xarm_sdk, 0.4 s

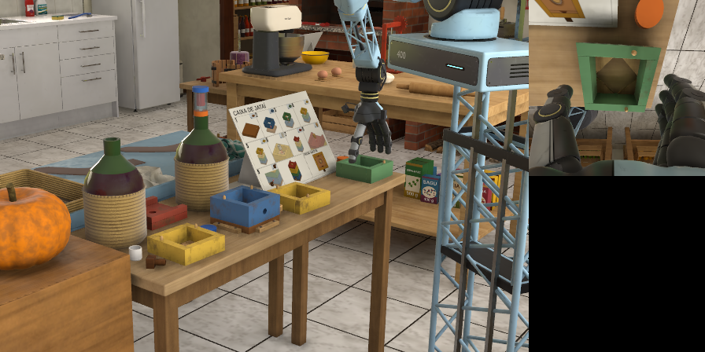R -154 -744 85, 0 0 -100, -88 -47 0, 152, tips 0 -90 176, 30 87 178, 0 87 178, -30 87 178. Base. Camera 1169 1483 752, -38 -88 -28, -92 39 1
arm.set_servo_cartesian([-154.1, -744.4, 85.3, 180.0, 0.3, -61.9])
arm.set_gripper_position(850)
arm.move_thumb(0.0, -89.9, 176.4)
arm.move_index(30.3, 87.3, 178.4)
arm.move_middle(0.0, 87.4, 178.3)
arm.move_ring(-30.3, 87.5, 178.3)
base.move(0.0, 0.0, 0.0)

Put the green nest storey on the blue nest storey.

arm.set_servo_cartesian([-151.6, -748.6, 50.3, 179.9, 0.1, -61.9])
arm.move_thumb(0.0, -89.5, 176.6)
arm.move_index(30.3, 86.6, 178.5)
arm.move_middle(0.0, 86.7, 178.5)
arm.move_ring(-30.3, 86.8, 178.4)
